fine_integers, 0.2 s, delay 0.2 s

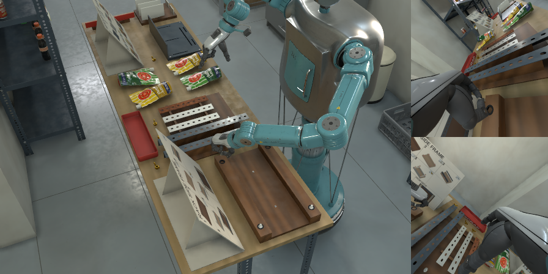R 465 -84 1169, 0 0 -100, 100 0 0, 72, tips 15 -12 123, 16 105 124, 6 44 74. L 545 167 925, 4 -7 -100, -58 81 -9, 0, tips 18 -36 105, 19 -54 108, 6 -45 65. Base. Camera 997 1253 2178, -24 -67 -70, -93 37 -3
46504,-8448,116858,-22204,-22221,4,7182,1513,-1229,12299,1561,10548,12382,611,4358,7407,54497,16706,92495,-9474,29740,-1314,0,1755,-3584,10545,1880,-5424,10768,630,-4487,6488,0,0,0

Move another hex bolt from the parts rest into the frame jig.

46492,-8488,116859,-22204,-22224,4,7181,1500,-1198,12309,1576,10561,12423,613,4357,7395,54887,17560,91432,-9457,29648,-1253,54,1855,-3904,10406,1981,-5103,10578,628,-4489,6478,-3,4,1
